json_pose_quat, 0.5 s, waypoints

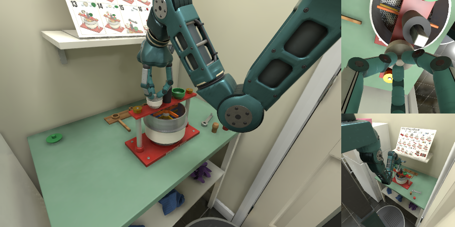R 405 137 1019, 1 2 -100, -100 4 -1, 10, tips 0 -11 152, 13 7 152, -12 7 152. Base. Camera 1 360 1237, 68 -50 -53, -55 -83 6
{"arm": {"position": [0.405, 0.137, 1.019], "rotation": [0.008, -0.693, 0.721, 0.004], "gripper": 0.010, "thumb": [0.000, -0.011, 0.152], "index": [0.013, 0.007, 0.152], "middle": [-0.012, 0.007, 0.152]}, "base": [0.000, 0.000, 0.000]}

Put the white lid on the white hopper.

{"arm": {"position": [0.407, 0.160, 1.047], "rotation": [0.002, -0.693, 0.721, 0.002], "gripper": 0.025, "thumb": [0.000, -0.021, 0.152], "index": [0.020, 0.011, 0.152], "middle": [-0.019, 0.011, 0.153]}}
